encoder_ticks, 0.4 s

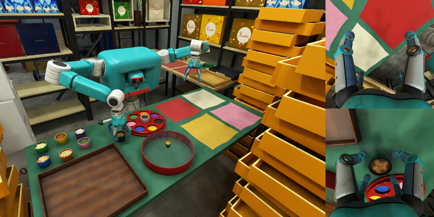R joints 98 71 -100 104 -78 69 96, 472 -304 42, -1 0 -100, -68 73 1, 73, tips 0 -43 123, 43 0 123, 0 43 123, -43 0 123. L joints 90 80 -57 119 -68 101 -27, 382 290 209, 0 0 -100, 0 -100 0, 126, tips 0 73 123, 73 0 123, 0 -73 123, -73 0 123. Torso joints 322. Base. Camera 1176 -560 648, -68 52 -52, 59 81 4
3160,2852,915,3233,1158,2838,3142,73,0,-43,123,43,0,123,0,43,123,-43,0,123,3076,2961,1397,3404,1275,3200,1740,126,0,73,123,73,0,123,0,-73,123,-73,0,123,322,0,0,2048

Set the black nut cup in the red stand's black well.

3152,2848,913,3232,1150,2830,3145,74,0,-43,123,43,0,123,0,44,123,-44,0,123,3077,2961,1397,3404,1275,3200,1740,126,0,73,123,73,0,123,0,-73,123,-73,0,123,322,0,0,2048
